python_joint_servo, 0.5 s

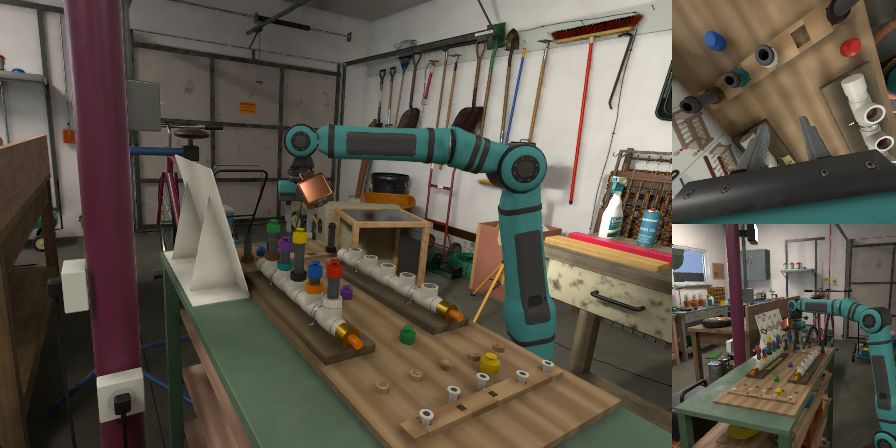R joints 33 8 83 0 89 -102, 629 -368 132, 0 1 -100, -93 36 0, 42. Camera 1126 525 376, -55 -80 -22, -83 55 6
arm.servo_j([0.576, 0.136, 1.451, 0.005, 1.553, -1.778])
arm.gripper.move(0.042)

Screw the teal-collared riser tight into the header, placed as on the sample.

arm.servo_j([0.650, 0.275, 1.307, 0.003, 1.551, -2.206])
